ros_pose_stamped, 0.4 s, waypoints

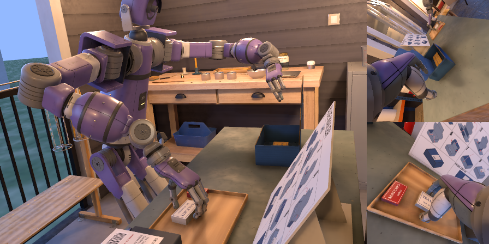R 421 -434 21, -1 0 -100, 100 -10 -1, 58, tips 15 11 124, 21 83 125, 4 83 125, -13 84 122. L 554 209 151, 38 -13 -92, -4 99 -15, 37, tips 15 -11 124, 15 -83 126, 7 -43 74, -10 -41 66. Base. Camera 763 -1093 468, -43 86 -28, 90 41 -11
right_pose: {position: {x: 0.4207, y: -0.4344, z: 0.0211}, orientation: {x: -0.741, y: -0.672, z: 0.003, w: 0.002}}
right_gripper: {position: 0.0576}
right_thumb: {thumb_x: 0.0148, thumb_y: 0.0108, thumb_z: 0.1239}
right_index: {index_x: 0.0213, index_y: 0.0834, index_z: 0.1254}
right_middle: {middle_x: 0.0043, middle_y: 0.0833, middle_z: 0.1252}
right_ring: {ring_x: -0.0127, ring_y: 0.0839, ring_z: 0.1215}
left_pose: {position: {x: 0.5535, y: 0.2090, z: 0.1509}, orientation: {x: -0.033, y: 0.979, z: -0.072, w: 0.190}}
left_gripper: {position: 0.0370}
left_thumb: {thumb_x: 0.0154, thumb_y: -0.0110, thumb_z: 0.1242}
left_index: {index_x: 0.0151, index_y: -0.0826, index_z: 0.1255}
left_middle: {middle_x: 0.0065, middle_y: -0.0435, middle_z: 0.0741}
left_ring: {ring_x: -0.0098, ring_y: -0.0405, ring_z: 0.0662}
base: {forward: 0.0000, left: 0.0000, turn_left: 0.000}

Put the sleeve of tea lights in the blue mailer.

right_pose: {position: {x: 0.4207, y: -0.4344, z: 0.0194}, orientation: {x: -0.742, y: -0.671, z: 0.003, w: 0.001}}
right_gripper: {position: 0.0482}
right_thumb: {thumb_x: 0.0148, thumb_y: 0.0167, thumb_z: 0.1239}
right_index: {index_x: 0.0213, index_y: 0.0783, index_z: 0.1254}
right_middle: {middle_x: 0.0043, middle_y: 0.0780, middle_z: 0.1251}
right_ring: {ring_x: -0.0127, ring_y: 0.0789, ring_z: 0.1215}
left_gripper: {position: 0.0373}
left_thumb: {thumb_x: 0.0153, thumb_y: -0.0108, thumb_z: 0.1242}
left_index: {index_x: 0.0150, index_y: -0.0828, index_z: 0.1255}
left_middle: {middle_x: 0.0065, middle_y: -0.0435, middle_z: 0.0742}
left_ring: {ring_x: -0.0098, ring_y: -0.0405, ring_z: 0.0663}
